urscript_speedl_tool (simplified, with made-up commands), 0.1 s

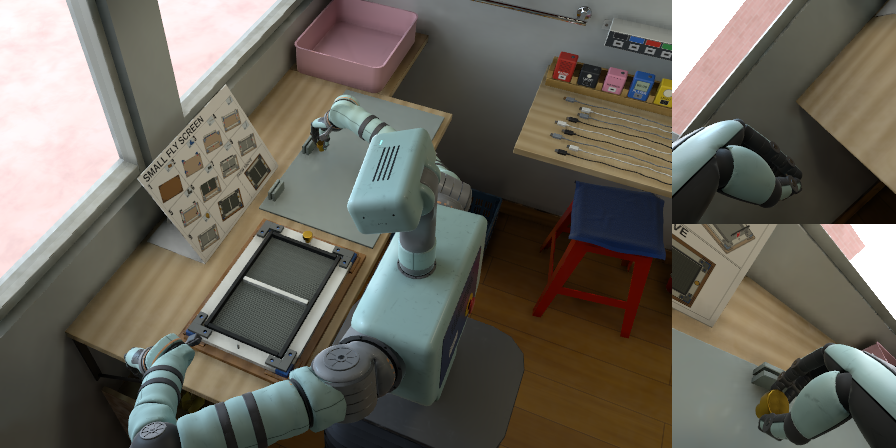R -46 1304 1476, 0 100 0, -63 0 78, 21, tips 12 22 105, 18 55 106, 3 55 105. L -412 1258 683, -8 100 4, 90 9 -42, 0, tips 12 -35 104, 18 -42 105, 4 -41 105. Base. Camera 1384, 0 75 66, 100 0 0

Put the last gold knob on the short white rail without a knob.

right: speedl(in_tool([0.196, -0.131, -0.020, -0.01, -0.02, -0.33]), a=5)
right: rq_move(237)
right: set_thumb([0.000, 0.000, 0.000])
right: set_index([0.000, 0.000, 0.000])
right: set_middle([0.009, -0.012, -0.010])
left: speedl(in_tool([-0.001, 0.003, -0.002, 0.00, 0.00, 0.00]), a=5)
left: rq_move(255)
left: set_thumb([0.000, 0.000, 0.000])
left: set_index([0.000, 0.000, 0.000])
left: set_middle([0.000, 0.000, 0.000])
set_base([0.000, 0.000, 0.00])
